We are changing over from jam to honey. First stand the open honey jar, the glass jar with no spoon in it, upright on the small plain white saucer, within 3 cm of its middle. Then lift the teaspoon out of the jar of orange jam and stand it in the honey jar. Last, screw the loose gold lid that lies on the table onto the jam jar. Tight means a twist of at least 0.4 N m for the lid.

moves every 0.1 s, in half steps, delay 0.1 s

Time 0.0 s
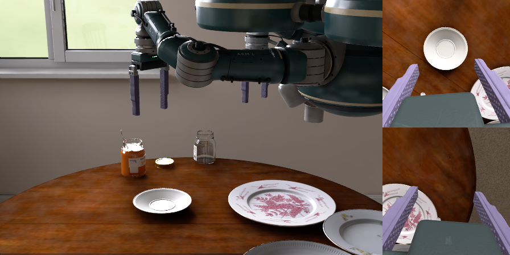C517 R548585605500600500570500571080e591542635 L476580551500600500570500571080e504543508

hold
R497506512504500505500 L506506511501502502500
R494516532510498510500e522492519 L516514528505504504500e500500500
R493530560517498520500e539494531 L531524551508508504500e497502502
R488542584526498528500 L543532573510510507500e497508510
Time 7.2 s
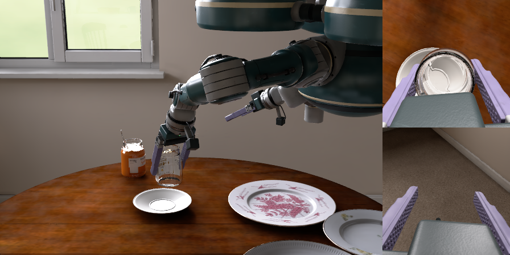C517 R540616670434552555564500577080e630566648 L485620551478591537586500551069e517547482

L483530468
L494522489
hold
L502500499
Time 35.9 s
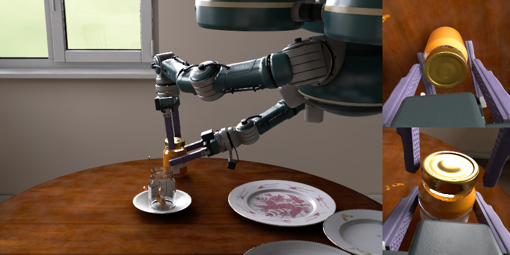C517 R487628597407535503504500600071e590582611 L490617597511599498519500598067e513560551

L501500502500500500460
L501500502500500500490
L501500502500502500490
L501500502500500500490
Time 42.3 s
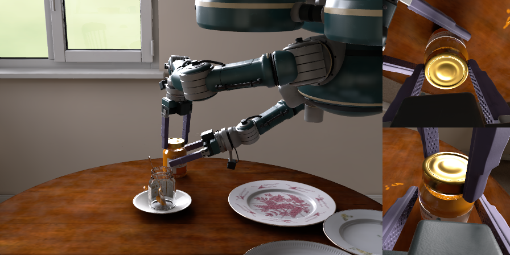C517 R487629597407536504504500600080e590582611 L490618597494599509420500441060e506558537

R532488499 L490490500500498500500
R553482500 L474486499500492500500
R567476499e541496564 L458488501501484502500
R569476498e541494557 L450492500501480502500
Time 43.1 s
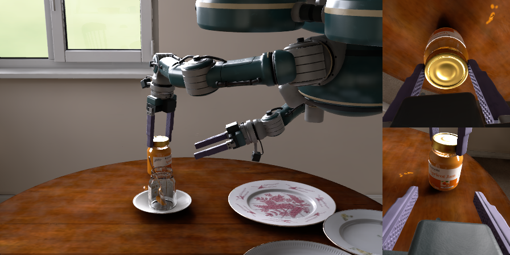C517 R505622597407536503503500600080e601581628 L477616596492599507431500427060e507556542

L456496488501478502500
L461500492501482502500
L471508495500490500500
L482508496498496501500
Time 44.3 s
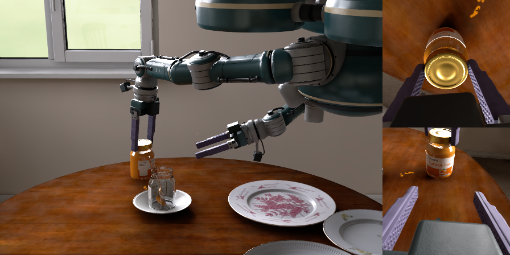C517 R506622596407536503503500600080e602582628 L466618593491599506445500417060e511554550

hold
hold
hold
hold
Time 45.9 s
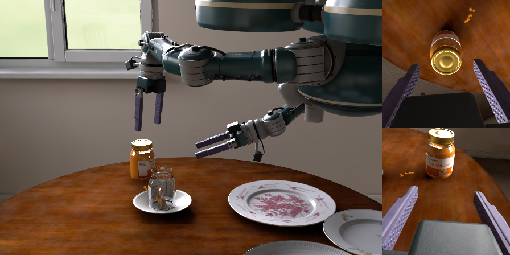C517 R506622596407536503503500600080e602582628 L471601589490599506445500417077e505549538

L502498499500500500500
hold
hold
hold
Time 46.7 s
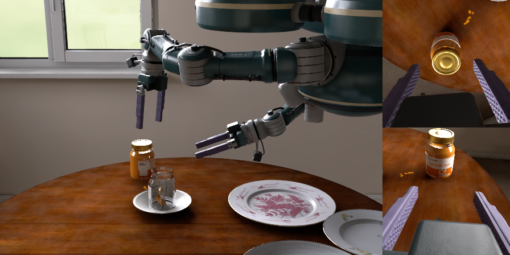C517 R506622596407536503503500600080e602582628 L472599588490599506445500417077e505549537

hold
hold
hold
hold
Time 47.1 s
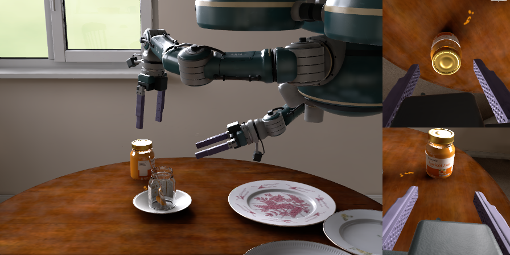C517 R506622596407536503503500600080e602582628 L472599588490599506445500417077e505549537

hold
hold
hold
hold
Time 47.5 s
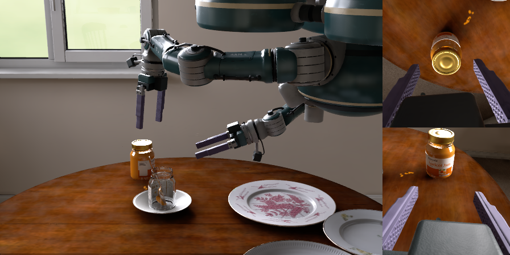C517 R506622596407536503503500600080e602582628 L472599588490599506445500417077e505549537

done
